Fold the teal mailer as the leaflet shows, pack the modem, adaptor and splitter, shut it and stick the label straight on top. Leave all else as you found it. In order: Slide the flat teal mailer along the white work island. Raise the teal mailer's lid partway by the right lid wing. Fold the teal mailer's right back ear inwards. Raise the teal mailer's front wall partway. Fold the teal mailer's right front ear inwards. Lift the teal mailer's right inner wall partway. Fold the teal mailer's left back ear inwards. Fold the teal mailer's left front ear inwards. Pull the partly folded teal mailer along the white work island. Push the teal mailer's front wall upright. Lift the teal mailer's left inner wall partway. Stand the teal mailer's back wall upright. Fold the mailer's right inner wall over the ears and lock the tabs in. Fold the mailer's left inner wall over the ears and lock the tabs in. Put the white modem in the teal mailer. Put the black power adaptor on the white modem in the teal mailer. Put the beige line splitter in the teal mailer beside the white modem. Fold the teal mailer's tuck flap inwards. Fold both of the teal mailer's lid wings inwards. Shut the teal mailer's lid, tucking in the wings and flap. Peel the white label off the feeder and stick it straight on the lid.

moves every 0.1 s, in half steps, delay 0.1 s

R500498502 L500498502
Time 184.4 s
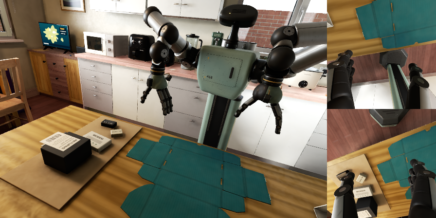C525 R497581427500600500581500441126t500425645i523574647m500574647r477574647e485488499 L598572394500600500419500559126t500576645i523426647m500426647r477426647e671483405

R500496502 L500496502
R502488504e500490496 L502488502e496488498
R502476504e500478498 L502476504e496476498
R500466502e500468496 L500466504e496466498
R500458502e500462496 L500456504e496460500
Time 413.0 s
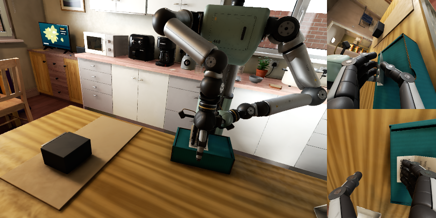C525 R542598376496598481521519596094t500444645i523555647m500555647r477555647e501494439 L551593406410526466509588546008t500506643i523480647m500480646r477481646e689557444

Ri500499500 Lt500506503
Lt500506503
Rm500502500
Lt500502501
Lt500500499
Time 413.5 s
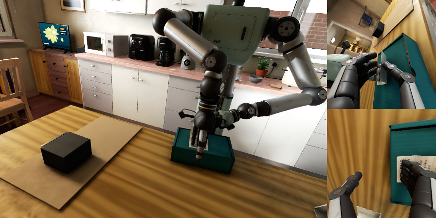C525 R542598376496598482521519596093t500444645i523555647m500555647r477555647e501495439 L551593406410527466509588546013t500511646i523480647m500481646r477481646e689556444

Lt500497498
Rm500502500 L498500504t500495496
L499500506t500494496
L501500506t500494497
L503498506
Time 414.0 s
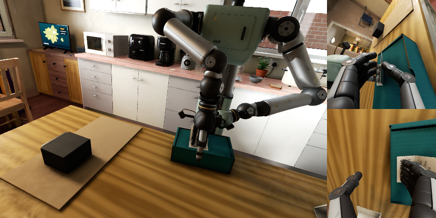C525 R542598376496598482521519596094t500444645i523556646m500555647r477555647e501495439 L551593407410527466509588546009t500507643i523480647m500481646r477481646e689557444

Rr500502500 L503498508t500496500
L501496510t500498501
Ri500498501 L501496510t500500502
L501498510t500502502
Rm500501500 L501498512t500503501
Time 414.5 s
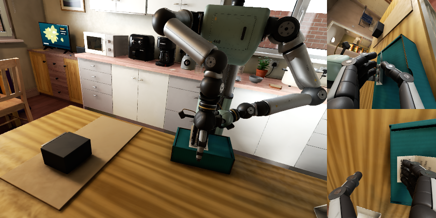C525 R542598376496598482521519596094t500444645i523556646m500555647r477555647e501494439 L552593408410527466509588546009t500508645i523480647m500481646r477481646e690557445

Lt500503500
Ri500497501 L499496512t500502498
L499496512t500499497
Rr500502500 L499498512t500496495
L501498514t500491494
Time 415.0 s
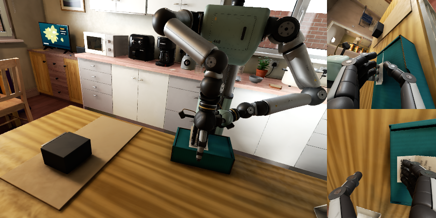C525 R542598376496598482521519596094t500444645i523556647m500556646r477555647e501494439 L552593409410526466509588546013t500511644i523480647m500481646r477481646e690557446

L503498512t500492496
L501500506t500498501
Rm500501500 L499500506t500501503m500500501
Ri500497500 L499500506t500502503
L499500506
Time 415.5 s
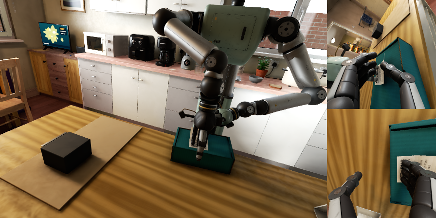C525 R542598376496598482521519596094t500444645i523555647m500555647r477555647e501495439 L552593411410526466509588546009t500507643i523480647m500480647r477481646e691557447

L499500506t500501501
Rr500501500 L499498506e499496494
L499498506
Ri500498501 L500498504
Rm500500501 L499500506
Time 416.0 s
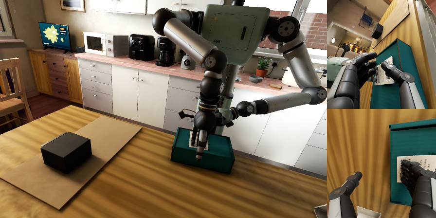C525 R542598376496598482521519596094t500444645i523554646m500555646r477555646e501495439 L552593413410526466509588546009t500508644i523480647m500481647r477481646e691556446

L499500506
L500500504
hold
hold
Ri500499501
hold
L498500500
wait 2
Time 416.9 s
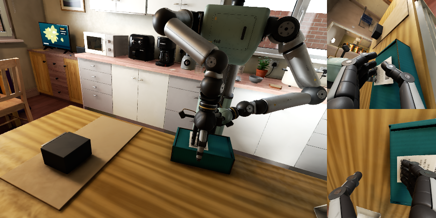C525 R542598376495598482521519596094t500444645i523554647m500555647r477555646e501494438 L552593413410526466509588546009t500508644i523480647m500481647r477481646e691556447

hold
R498500504 L501500508t500511501i500503500m500502500r500502500
R498488504i500499500 L504500516t500514501i500499500m500499500r500499500
R498480502i500501500r500499500 L510496521t500516500i500495500m500495500r500495500
R499478506 L518492522t500514500i500491500m500491500r500491500
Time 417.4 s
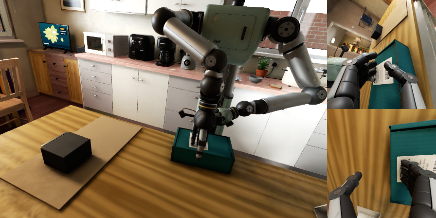C525 R542596376495598480521520596094t500444645i523554647m500555647r477556646e500493439 L554593415410527466509588546022t500519645i523480647m500480647r477480646e692556448

R502486516 L532490521t500510500i500492500
R504498522i500501499m500500499 L543488516
R504510516 L550478507
R501518508 L556472499t500502500
R500518502 L558470498
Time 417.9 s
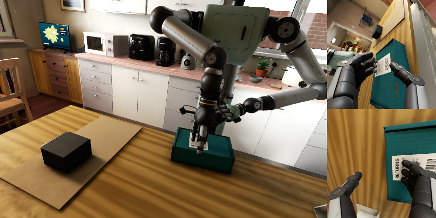C525 R542597379495598480521521596094t500444645i523555646m500555646r477555646e498494440 L566588418410527466509588546039t500529645i523472647m500472647r477473646e703547449

R500516502 L558472498
R500510504 L548476499
L538480498
Rm500500501 L522486496
Ri500501501 L512492497
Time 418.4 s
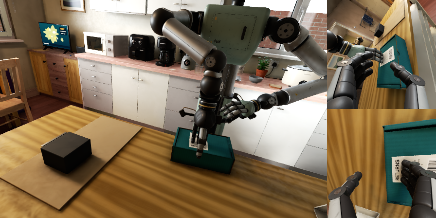C525 R543598379496598481521520596093t500444645i523554646m500555646r477554646e499495440 L578582417410527466509588546039t500530645i523472647m500472647r477472646e713534448

Rr500501501
R498506504
R498498504
R498490504
R500482502i500501500
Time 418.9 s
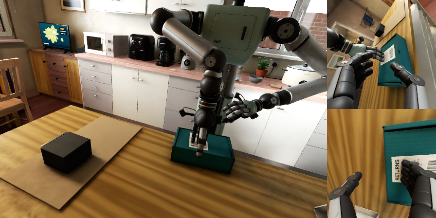C525 R542597379495598480521520596094t500443645i523555647m500555647r477555647e498494440 L579582416410526466509588546039t500530645i523472647m500472647r477472646e714534448

R501480508
R505488531
R507498549
R505508537
R502518516e504508498
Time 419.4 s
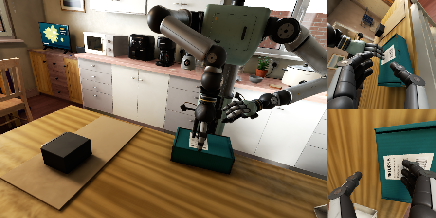C525 R544596386495598479521521595094t500443645i523555647m500555647r477555647e495493441 L579582417410526466509588546039t500530645i523472647m500472647r477472646e714534448

R500520504e511506495
R500518502
hold
Rr500499500
hold
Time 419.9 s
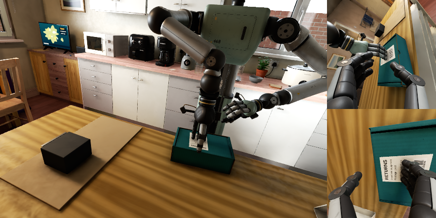C525 R544598387496598481521520596093t500443645i523555647m500555647r477555647e496494441 L579582417410526466509588546039t500530645i523472647m500472647r477472646e714534448

R498510502
Rm500501500
R498508502
R498500502i500500499
R498490502
R500482502m500501499
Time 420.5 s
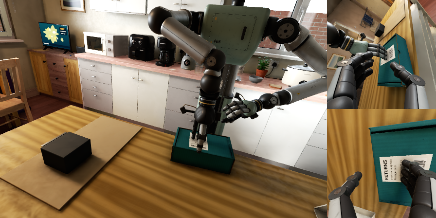C525 R544598387495598481521520596094t500444645i523555646m500555647r477555647e496493441 L579582416410526466509588546039t500530645i523472647m500472647r477472646e714534448

R501480510i500500501
R506488539i500500501m500499500
R510498563m500500501
R507510549
R502518518
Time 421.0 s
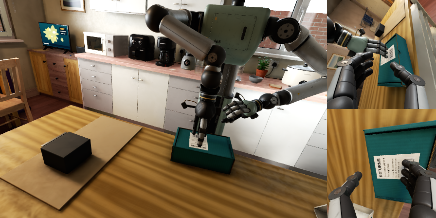C525 R546596395495598479521521595094t500444645i523555647m500555647r477555647e492493443 L579582417410526466509588546039t500530645i523472647m500472647r477472646e714534448

R500520502
R500518500
R500512502m500499500
hold
Rr500501500
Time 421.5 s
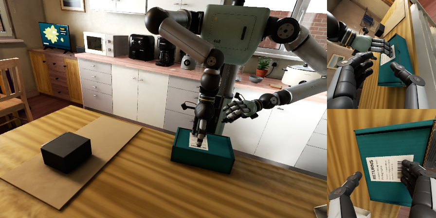C525 R546598396495598481521520596094t500444645i523555647m500555647r477554647e493494442 L579582417410526466509588546039t500530645i523472647m500472647r477472646e714534448

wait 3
Ri500501500r500502500
hold
hold
R500504502
R498496504
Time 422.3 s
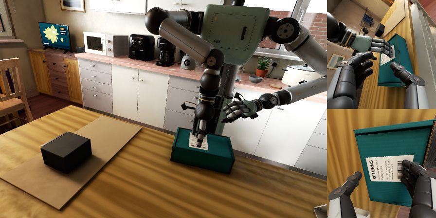C525 R546598396496598481521519596094t500444645i523555647m500555646r477554647e493494442 L579582417410526466509588546039t500530645i523472647m500472647r477472646e714534448

R494482503r500502500
R484466504r500501500
R457450508r500499500
R430440513r500499500
R416436514498500498500
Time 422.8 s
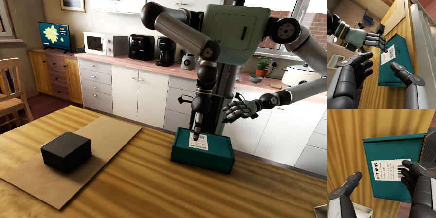C525 R537589397495598480521521596093t500444645i523555647m500555647r477555647e484488448 L579582416410526466509588546039t500530645i523472647m500472647r477472646e714534448

R414438514e432456556
R429448511500500498500e451462546
R451462509
R475480506
hold
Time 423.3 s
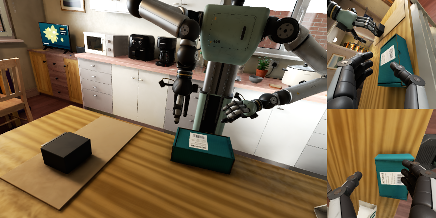C525 R521577399497598479521521595093t500444645i523555647m500555647r477555647e472480459 L579582417410527466509588546039t500530645i523472647m500472647r477472646e714534448

hold
hold
hold
hold
hold
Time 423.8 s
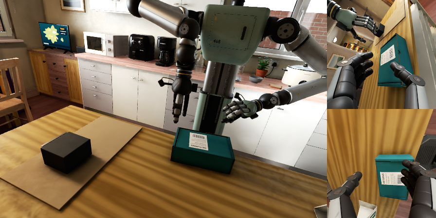C525 R521577399497598479521521595093t500444645i523555647m500555647r477555647e472480459 L579582416410526466509588546039t500530645i523472647m500472647r477472646e714534448

hold
hold
hold
hold
hold
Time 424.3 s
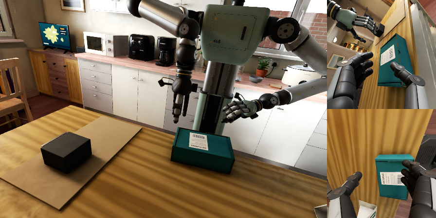C525 R521577399497598479521521595093t500444645i523555647m500555647r477555647e472480459 L579582416410526466509588546039t500530645i523472647m500472647r477472646e714534448

done
